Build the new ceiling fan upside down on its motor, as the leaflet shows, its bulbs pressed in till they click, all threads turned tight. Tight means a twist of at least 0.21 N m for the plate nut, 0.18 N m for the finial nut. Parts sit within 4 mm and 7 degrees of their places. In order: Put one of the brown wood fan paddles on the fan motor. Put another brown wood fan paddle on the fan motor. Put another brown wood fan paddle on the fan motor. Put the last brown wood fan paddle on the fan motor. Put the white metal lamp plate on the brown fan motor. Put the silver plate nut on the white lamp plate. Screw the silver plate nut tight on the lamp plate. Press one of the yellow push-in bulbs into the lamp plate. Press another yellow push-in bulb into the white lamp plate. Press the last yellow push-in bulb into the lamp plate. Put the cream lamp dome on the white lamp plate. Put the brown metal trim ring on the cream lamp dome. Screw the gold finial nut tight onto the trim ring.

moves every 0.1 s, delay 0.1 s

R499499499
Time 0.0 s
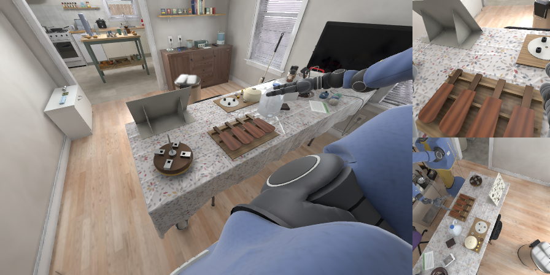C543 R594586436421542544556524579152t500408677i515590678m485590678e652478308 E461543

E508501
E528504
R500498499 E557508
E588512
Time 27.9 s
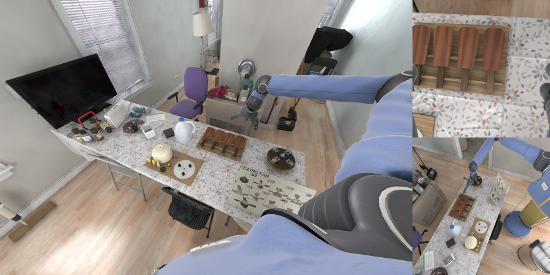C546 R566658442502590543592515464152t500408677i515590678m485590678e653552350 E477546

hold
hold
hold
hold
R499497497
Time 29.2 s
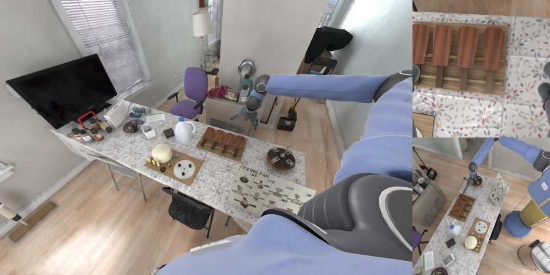C546 R565659442503591542592514464149t500413677i515585679m485585679e652552352 E477546

R487527504493500501500t500509499i500490499m500490499
R483536506491500501500t500507500i500489500m500489500e475509524
R481542507489500501500t500506500i500489500m500489500e469509528
R480543508489500501500t500506500i500488500m500488500
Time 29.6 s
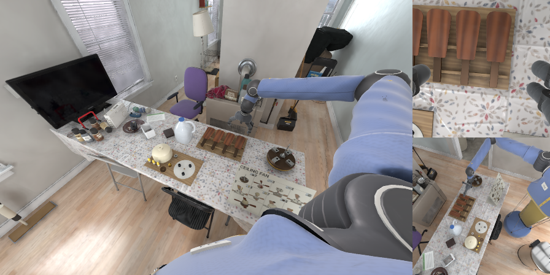C546 R559673444502595531592511462123t500425677i515570678m485570678e644555359 E477546

R480543507489500501500t500507500i500489500m500489500
R480544506489499502500t500507500i500489500m500489500
R479544507489499502500t500508500i500488500m500488500
R480544507489500501500t500509500i500488500m500488500
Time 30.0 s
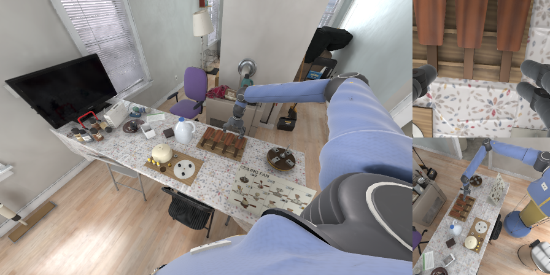C546 R551694447500599514592506462101t500434677i515557678m485557678e628562371 E477546

R480543507489500501500t500509500i500488500m500488500
R482541506491500501500t500509500i500488500m500488500e455525519
R486536505493500501500t500509500i500488500m500488500e460523514
R492530502496500501500t500509500i500488500m500488500e471522509
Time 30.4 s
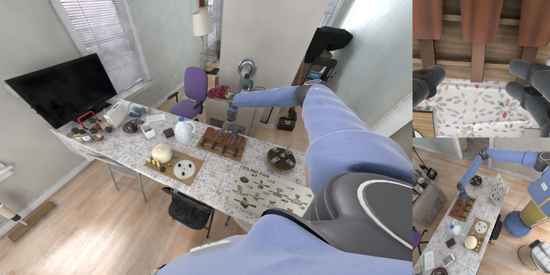C546 R543713450498600497592501461075t500445677i515542678m485542678e609572380 E477546

R496525500t500511500i500488500m500488500e479519506
R499519499500500500500t500512500i500494500m500494500
R499511499t500512500i500495500m500495500
R499505498t500513500
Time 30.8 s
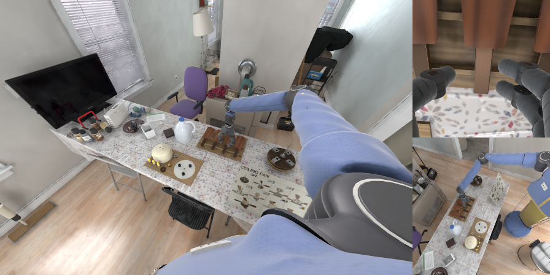C546 R541724451498600494592500461050t500458677i515530678m485530678e600579383 E477546

Rt500503499i500496499m500496499
Rt500513496i500488497m500488497
Rt500503499i500498499m500498499
R500499499t500513497i500493498m500493498
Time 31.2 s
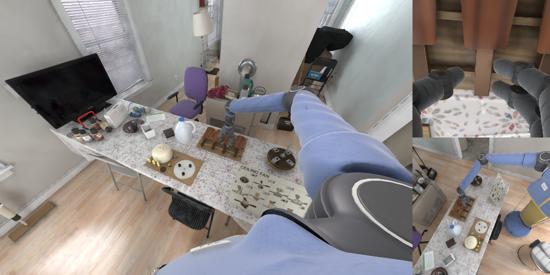C546 R541725451498600494592500461029t500471675i515522677m485522677e600580383 E477546

R500503498t500498501i500504501m500504501
R500508498t500498502i500505502m500505502
R501514498
R501517498
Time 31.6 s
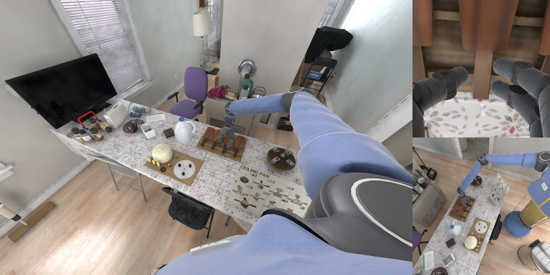C546 R541728451498600494592500461032t500471676i515525678m485525678e599582383 E477546

R501516499
R501512500i500501500m500501500
R501507501
R501504503
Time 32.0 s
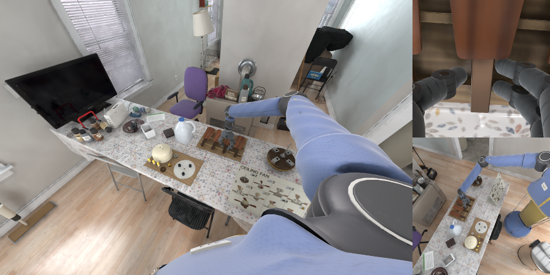C546 R542735451498600494592500461034t500471677i515527678m485527678e596586383 E477546

R501504502t500505500i500494500m500496501
Rm500495500
Rt500506500i500494500m500494500
Rt500506500i500494500m500494500
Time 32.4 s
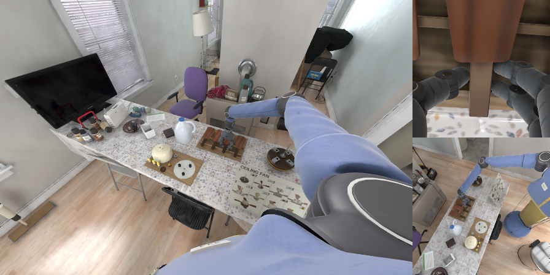C546 R542736452498600494592500461027t500475677i515523679m485524678e595587383 E477546

Rt500505498i500496498m500496498
Rt500514495i500489496m500490496
Rt500522490i500483493m500483493
Ri500483493
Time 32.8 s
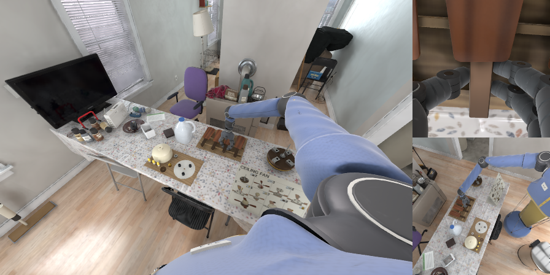C546 R542736452498600494592500461023t500476677i515522678m485522678e595587383 E477546

R500496499t500516494i500487495m500487496
R500493499
R499488499
R499482499
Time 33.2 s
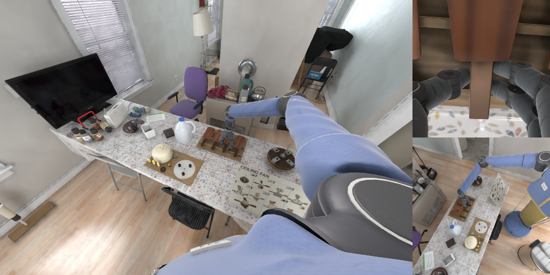C546 R542735452498600494592500461023t500477676i515522678m485522678e596587383 E477546

R499480499
R499484499t500517493i500486495
R499490498t500519492i500484494m500485495
Rt500522491i500482493m500483494
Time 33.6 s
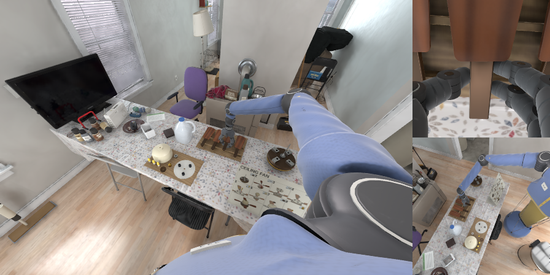C546 R542728452497600494592500461022t500477676i515522678m485522678e598583383 E477546

Rt500523490i500481492m500482493
hold
hold
R500492498
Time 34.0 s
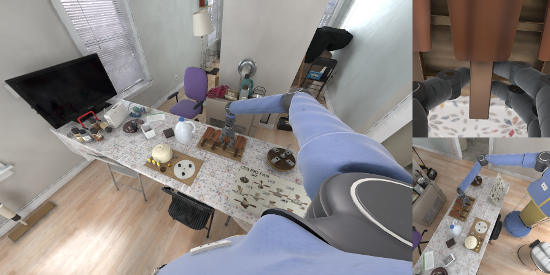C546 R542728452497600494592500461022t500477676i515521678m485522677e599583383 E477546

R501487497501501500500
R506481490501505499500
R511480479500509499500
R519484467500514499500
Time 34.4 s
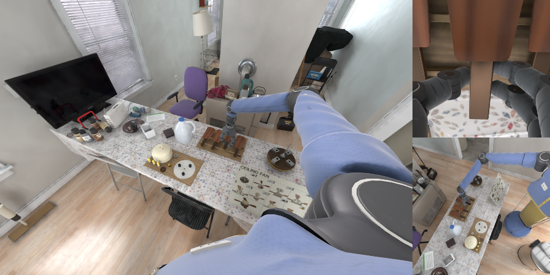C546 R544723449498600495590500456022t500477676i515521678m485522677e603580381 E477546

R524490458500519499500
R527493455500521499500
R529493455500521499500
R530493456500522499500e541494474
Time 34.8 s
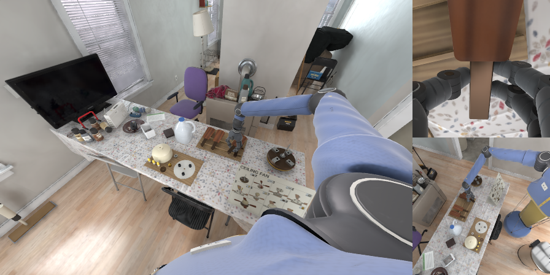C546 R555719432498600496574499433022t500477676i515521678m485522677e622577373 E477546

R531494457499522499500
R532494459499522499500
R534494460500523499500
R537493462500524499500
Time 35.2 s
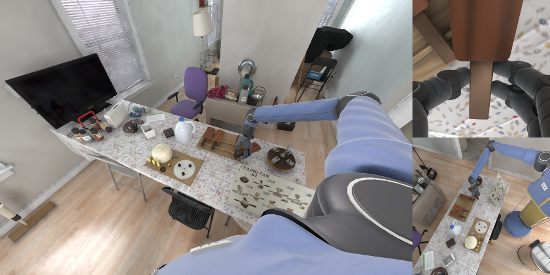C546 R567717416498600497551498414022t500477676i515521678m485522677e640574360 E477546

R540493465500524499500
R542494468500524500500
R543493472500524500500
R546493476499524499500
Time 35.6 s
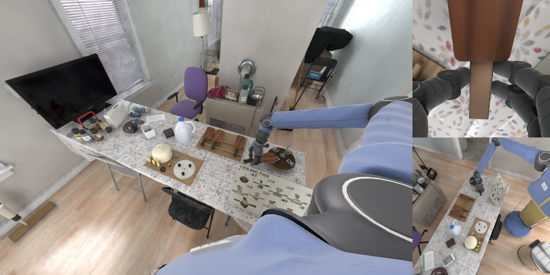C546 R587715400497600499512499401022t500477676i515521678m485522677e657570345 E477546

R548493480499524499500
R549494485500524499500
R550494488500524499500
R551493492500524499500
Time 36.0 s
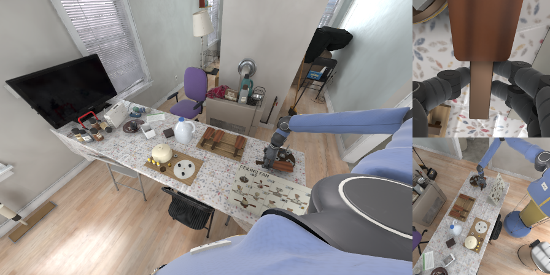C546 R605713393497600499479499402022t500477676i515521678m485522677e668564330 E477546

R552493495500523499500
R552494498500523499500
R551494500500522500500
R552494502500521500500
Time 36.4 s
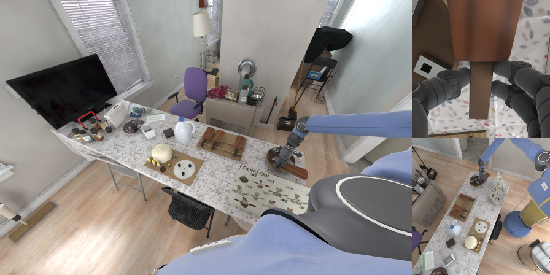C546 R631711392497600500443498418022t500477676i515521678m485522677e675558318 E477546

R552494504501521499500
R552495505501521499500
R549496505500520499500
R539502504500516499500
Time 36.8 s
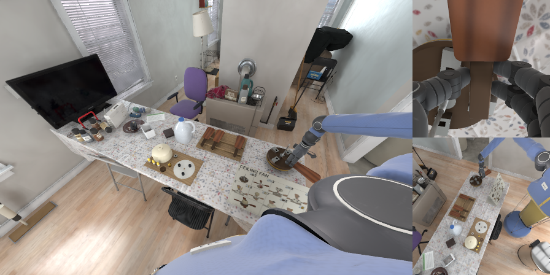C546 R654710394497600501420498441022t500477676i515521678m485522677e679554311 E477546

R527509503500511499500
R513512501500506499500
R503510499
R499505498
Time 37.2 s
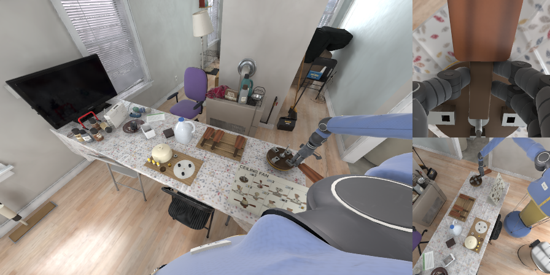C546 R664714395497600501412498453022t500477676i515521678m485522677e678555312 E477546

hold
hold
R499497499500500500500
R499498499
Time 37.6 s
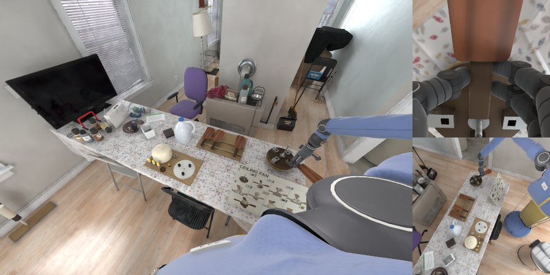C546 R664715395498600502412499453022t500477676i515521678m485522677e678556313 E477546

R500500498
R500501496
R500501496500500499500
R500501496
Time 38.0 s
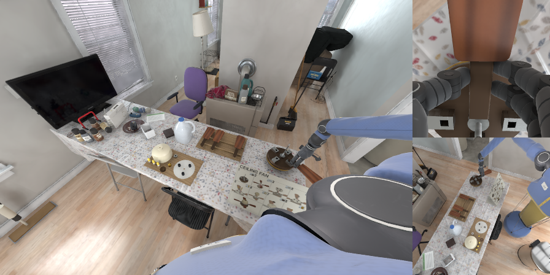C546 R664716395498600502412499453022t500477676i515521678m485522677e678556313 E477546

hold
hold
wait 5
R499499499
R499501499500499499500
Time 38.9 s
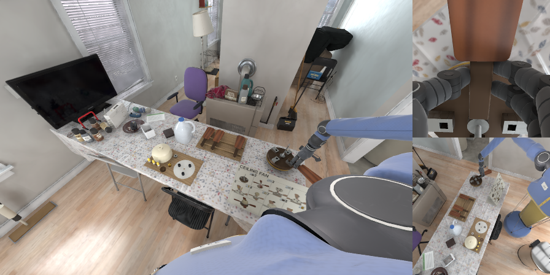C546 R664717394498600502412499453022t500477676i515521678m485522677e678556313 E477546

R500501499
R499500499
R499500499
R499500499
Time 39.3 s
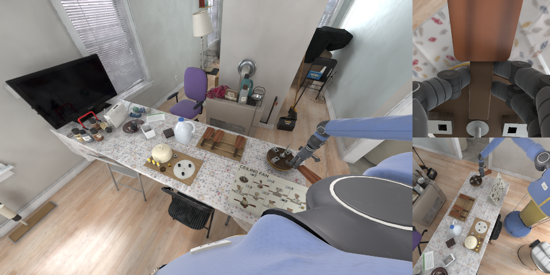C546 R664718394499600502412500452022t500477676i515521678m485522677e677556313 E477546

hold
R499498499
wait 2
R500500499
R500502499
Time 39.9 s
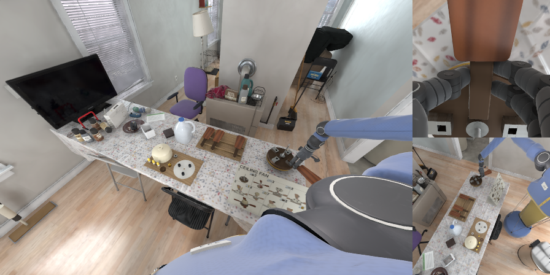C546 R664719395499600502412500452022t500477676i515521678m485522677e677557314 E477546

R499503499
R499502499t500517493i500486495m500487496
Rt500506498i500495499m500496499
Rt500499500i500501500m500501500
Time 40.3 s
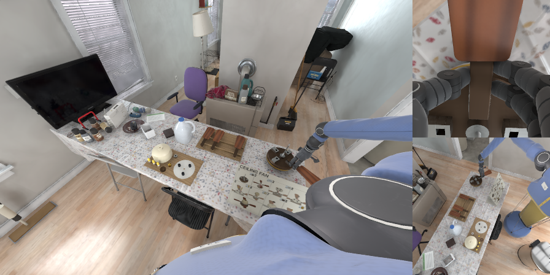C546 R664721395499600502412500452022t500477676i515521678m485522677e677557315 E477546

Rt500498500i500502500m500502500
R500498499t500497500i500503500m500503500
Rt500496500i500504500m500504500
Rt500489500i500512500m500511500
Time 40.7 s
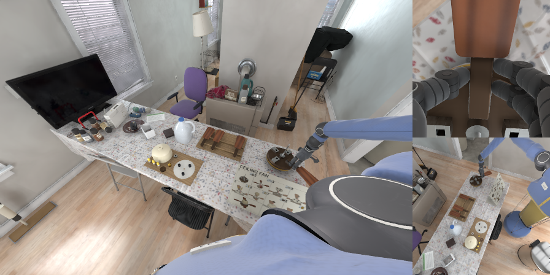C546 R664721395499600502412500452028t500474677i515524679m485524678e677558315 E477546

Rt500489500m500511500
R499498498
hold
hold
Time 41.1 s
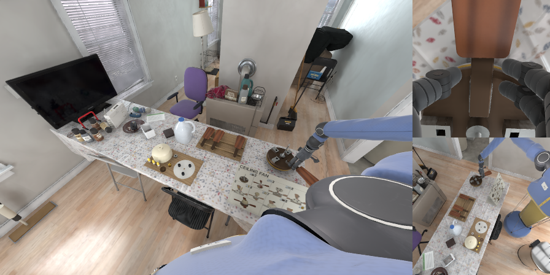C546 R664721395499600502412500452050t500463677i515535679m485535678e677558315 E477546

hold
hold
R499493499
R499487499501500500500
R499477499501501500500
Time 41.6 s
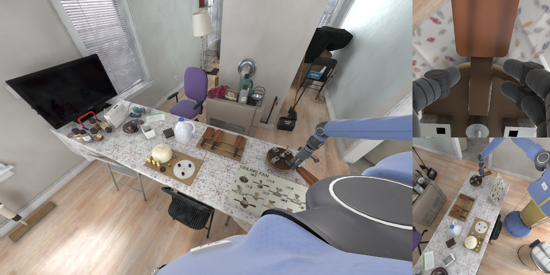C546 R664719395499600502412500452052t500462677i515536679m485536678e677557314 E477546

R496472500502502499500t500504500i500495499m500496500
R483478506505504498500t500505500i500494499m500495500
R471489511509507496500t500505500
R463497514512509495500t500505500i500495500m500495500
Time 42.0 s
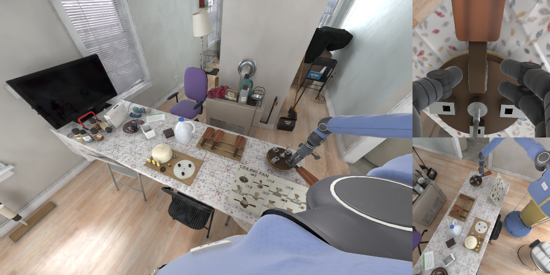C546 R661711396501600506411503455046t500465677i515533678m485534678e679553310 E477546

R461500515513509495500t500501500i500501500m500499500
R460501516514509496500t500506498i500496499m500496499
R459501516515510496500t500502500i500498500m500497500
R460501515515510496500t500507498i500494499m500495499
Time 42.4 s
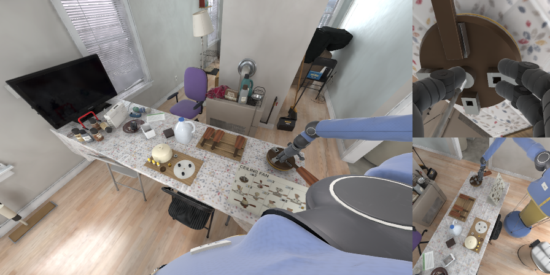C546 R643711405511596526406519472036t500471676i515529677m485529677e678555312 E477546

R459502515515509497500t500515495i500489497m500488497
R457502517515509499500t500502500i500499500m500498500
R454503519513510502500t500494503i500504502m500504502
R453503520509510505500
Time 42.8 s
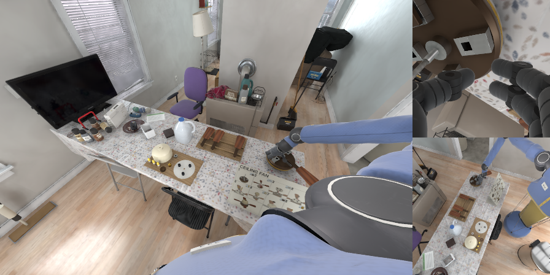C546 R625712413519588544404525492022t500478674i515523676m485522677e674561320 E477546

R454504521506509508500e481519527
R454504521501509509500t500498500m500501500e480515530
R454504521497509510500
R457504519492509510500
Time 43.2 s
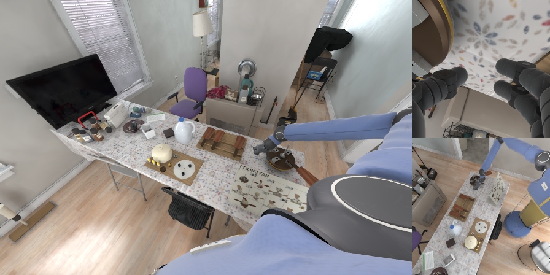C546 R604714423515587546401513507034t500471677i515527678m485527678e666569332 E477546

R462504518488509509500
R465503517486509508500
R465503518486509507500
R465503517486509506500
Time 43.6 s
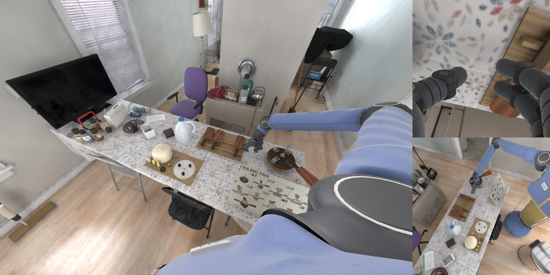C546 R588717431508595529402502520034t500471676i515527678m485527678e655576345 E477546

R465504517485509506500
R465504517485508506500
R466504516486508505500e454516534
R470506514488508504500e456514530
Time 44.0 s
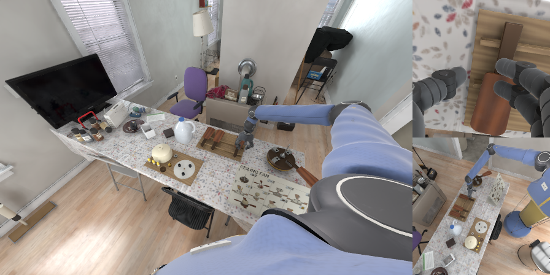C546 R572720438501600506405499532034t500471676i515527678m485527678e639583359 E477546

R476508511491506503500
R487509505495503501500
R496509500498501500500
R500505498
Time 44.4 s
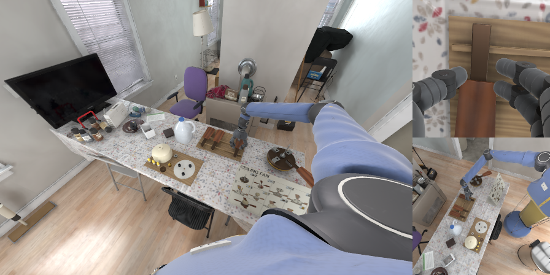C546 R564724441498600494408500539034t500471676i515527678m485527678e625588368 E477546

hold
hold
hold
R500503499
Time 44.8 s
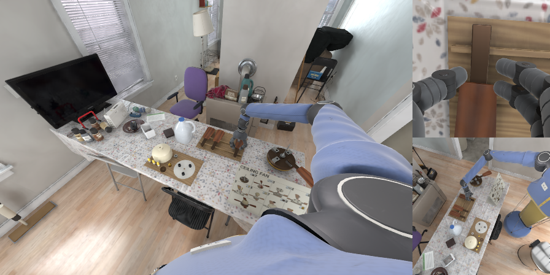C546 R564725441498600494408500539034t500471676i515527678m485527678e624589369 E477546

R501508499
R502513499
R502516499
R501515499
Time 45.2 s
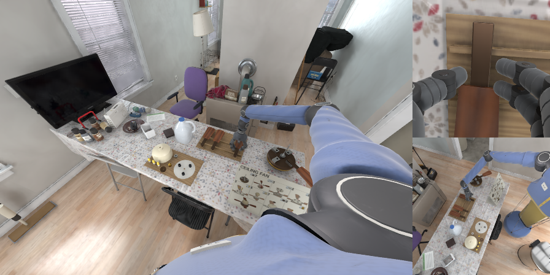C546 R565730442498600494408500539034t500471676i515527678m485527678e622591369 E477546

R501511500
R501506502
R502504502
R501501501
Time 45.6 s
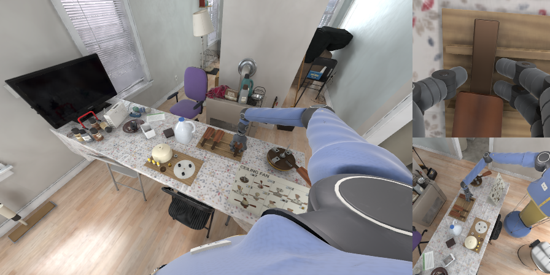C546 R566735442498600494408500539034t500471676i515527678m485528678e620594369 E477546

hold
hold
Rt500508500i500494500m500495500
Rt500510500
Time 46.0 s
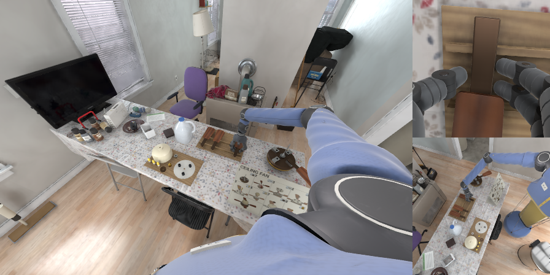C546 R566736443498600494408500539034t500471676i515527678m485527678e620594369 E477546

Rt500505500i500494500m500495500
Rt500503499i500496499m500497499
Rt500512495i500489496m500490497
Rt500521491i500483493m500484494
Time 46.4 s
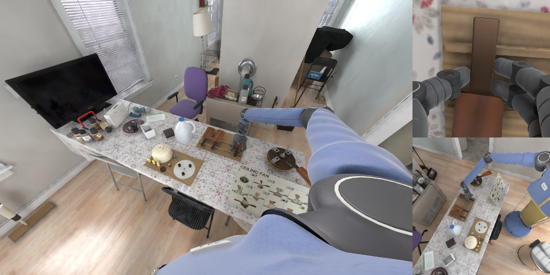C546 R566736443498600494408500539025t500476677i515523679m485524678e620594369 E477546

R500496499t500524489i500481492m500482493
R500493499i500480493
R499488499m500483494
R499481499t500521491i500483494m500485495
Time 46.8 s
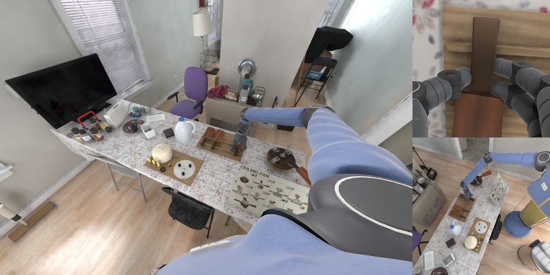C546 R566735443498600494408500539022t500478676i515522678m485522678e620594369 E477546

R500480499t500516494i500486496m500488496
R500485499t500517493i500485495m500487496
R499491498t500520492i500483494m500485495
Rt500522490i500481493m500483494
